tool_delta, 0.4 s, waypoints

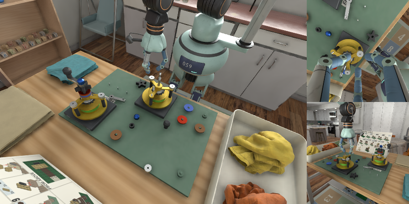R 22 375 527, -1 100 -1, 48 1 88, 40, tips 0 -28 146, 24 14 147, -24 14 146. Base. Camera 553, 6 75 66, 100 -8 0

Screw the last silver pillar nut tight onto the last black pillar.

R503428487499499435493t500501500i498499500m501499500 B500500500
